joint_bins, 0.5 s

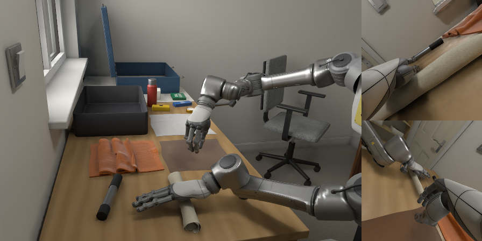R joints 45 56 -43 109 65 -58 10, 676 -208 83, 6 6 -100, 71 70 9, 26, tips 15 29 134, 26 71 135, 7 72 135, -11 43 71. L joints 59 20 -74 66 3 -53 86, 822 4 -28, 36 -2 -93, -93 4 -36, 40, tips 30 -104 102, 29 -155 105, 5 -166 110, -19 -157 105. Torso joints 642. Base. Camera 990 695 551, -24 -90 -36, -97 24 5

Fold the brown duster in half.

128 128 128 128 128 128 128 65 128 128 128 128 128 128 128 128 128 128 128 128 136 141 136 164 154 100 109 99 128 127 127 128 128 128 128 128 128 128 128 128 128 128 128 128
